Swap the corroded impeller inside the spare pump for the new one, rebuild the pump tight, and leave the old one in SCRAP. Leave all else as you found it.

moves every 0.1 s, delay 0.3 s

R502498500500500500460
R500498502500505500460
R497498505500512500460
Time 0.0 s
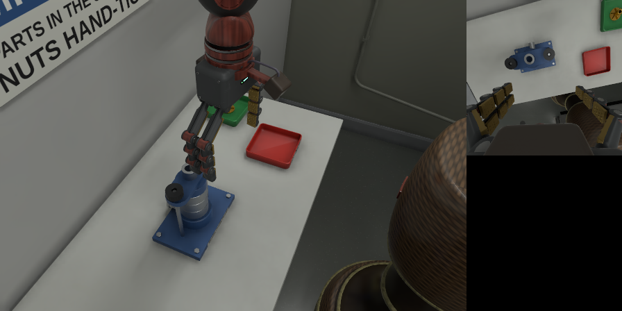C546 R500610360501600501557499582132e589484364

R494499509500524501500
R492500511500537501500
R492501512500546501460
R492501512500550500460
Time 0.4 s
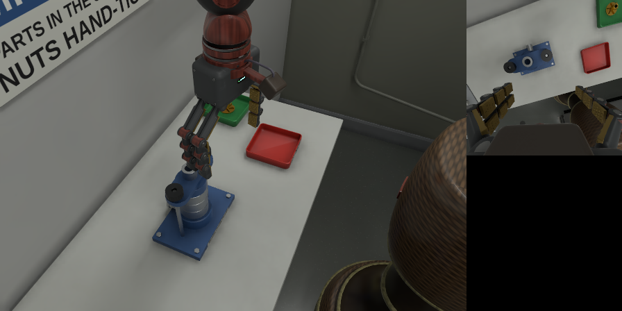C546 R499610361501600501563499578131e588484364

R492501512500551501460
R492502511500551501460
R493503511499551501460
R492503511499551501460
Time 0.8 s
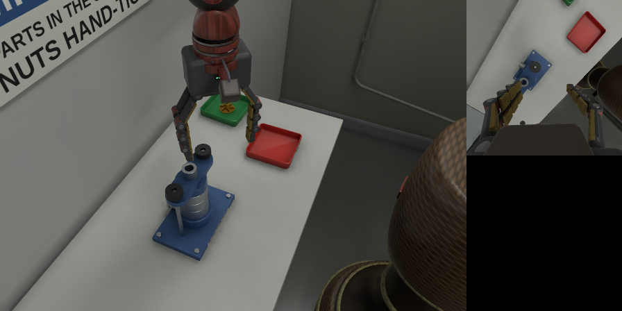C546 R494611366501600501598499520097e585486366

R492504511500551500500
R493505511500551500500
R493506510500550500500
R494507510500549501500
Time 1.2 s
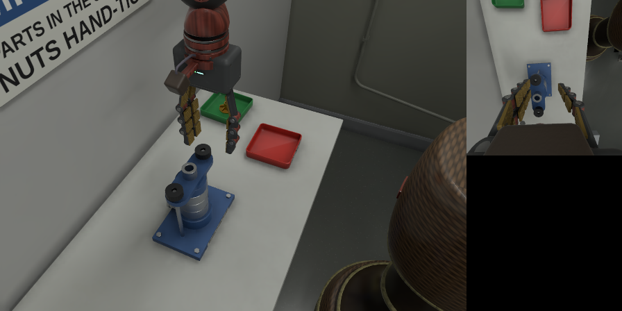C546 R491613370500600500587500450060e582488367

R494506509500541500500
R495504508500529501500
R497502505500516501500
hold
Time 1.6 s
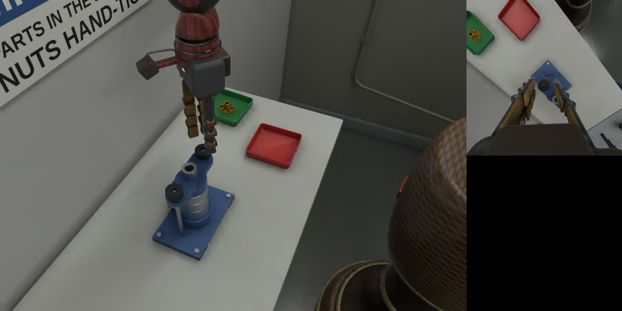C546 R488616374501600500542500409043e578491369

R502498501500501500500
hold
hold
hold
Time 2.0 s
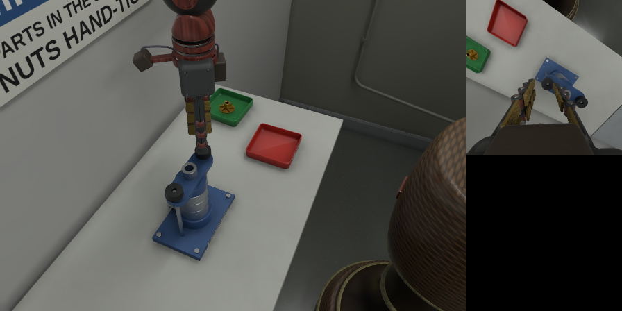C546 R486617376500600500515500401043e576492370

hold
hold
R503497500
R503496500
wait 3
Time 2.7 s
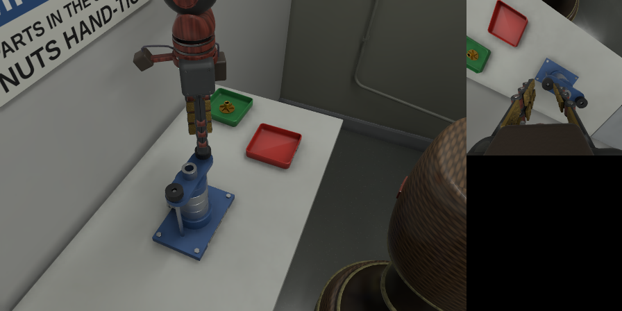C546 R486617376500600500515500401043e576492370

R502501497
R503504494
R503510494
R503514496
R502514499500499500500
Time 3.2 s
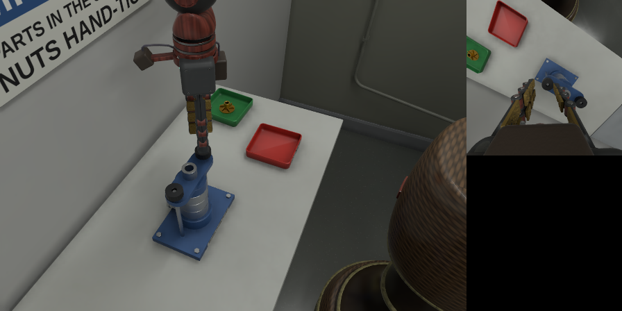C546 R486617376500600500515500401043e576492370

R501509500
hold
R502499500
hold
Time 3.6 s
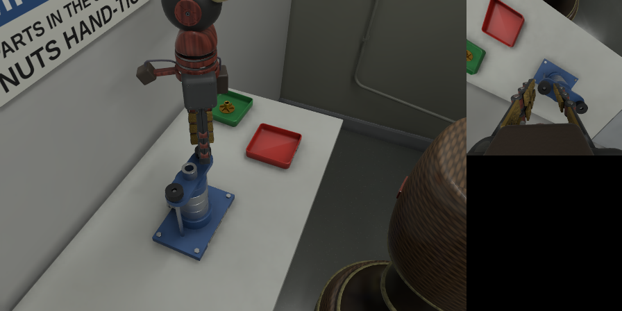C546 R487623374501600500516500401043e574494369

hold
hold
R501498500500500500479
hold
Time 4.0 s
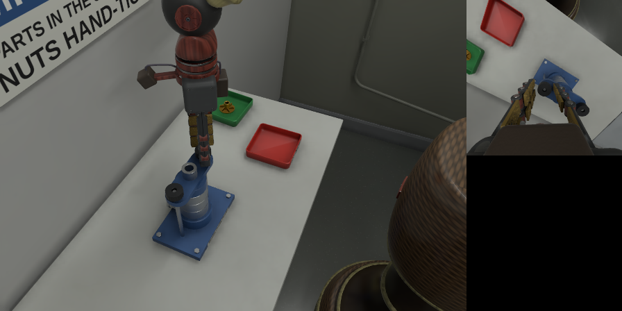C546 R487624374500600500516500401043e574494369

hold
hold
hold
hold
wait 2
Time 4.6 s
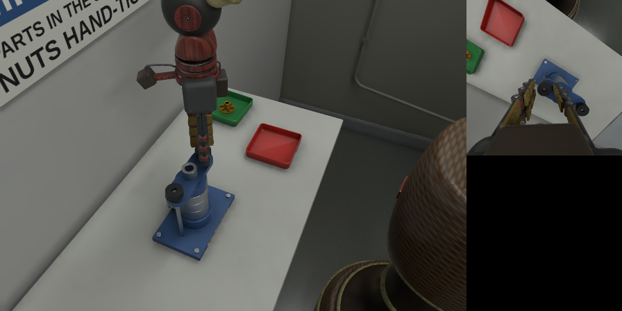C546 R487624374501600500516500401040e574494369

hold
hold
R502498501500496501500
R501498501500475501500
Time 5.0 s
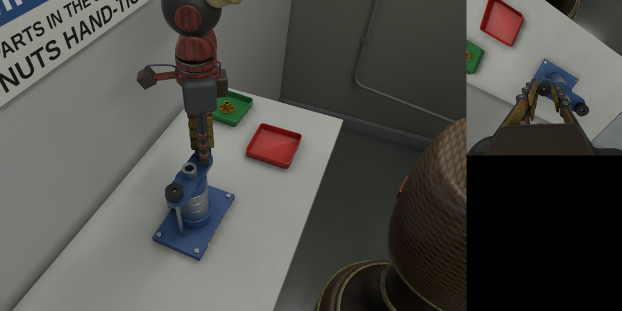C546 R487624374501600500516500401030e574494369

R501498501500451501500
R501498501500438500500
R501498501501436501500
R501498501501436501500
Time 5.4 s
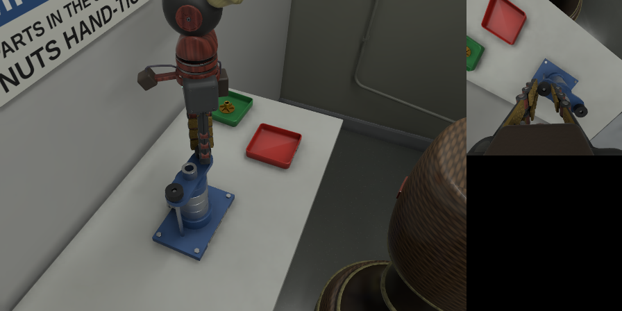C546 R487624374500600500528500404030e574494369

R501498500501436501500
R501498500501436501500
R501498500501436501500
R501498500500435501500
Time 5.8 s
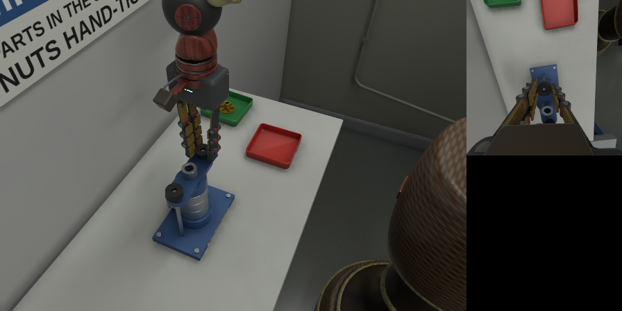C546 R487624374501600500592499460030e574494369

R501498500500435501500
R501498500500436501500
R501498499500436501500
R501498499500436501500
